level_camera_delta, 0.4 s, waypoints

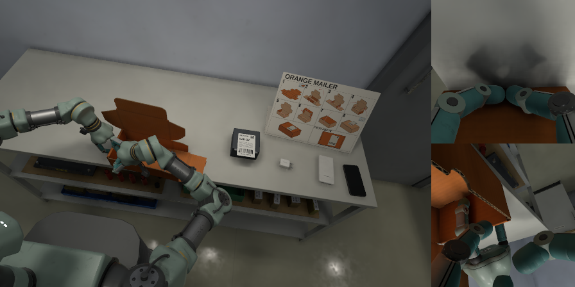R -296 835 469, -66 69 29, -73 -52 -43, 24, tips 0 -22 155, 16 9 108, -16 10 108. L -340 931 553, 34 94 -9, -23 17 96, 9, tips 0 12 145, 8 -2 144, -15 -9 147. Base. Camera 1754, 8 84 54, 100 -9 0

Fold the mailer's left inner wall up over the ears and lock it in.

R624502442501481461486t500522492i500500501m500500500 L501498496506500526499t500503501i501496501m504502498 B500500500
